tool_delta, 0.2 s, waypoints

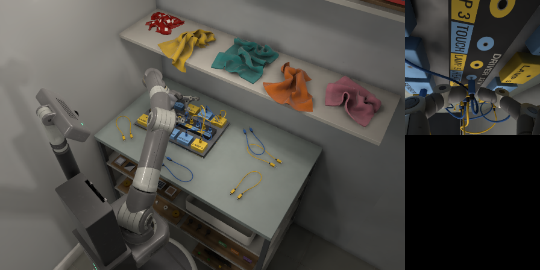R -81 1317 1317, 58 80 -16, 36 -8 93, 17, tips 0 -22 158, 30 125 156, 0 18 160, -30 122 159. Base. Camera 1381, 0 74 67, 100 0 0

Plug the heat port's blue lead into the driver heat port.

R496501494501523500498t500502500i500499500m500500500r500504496
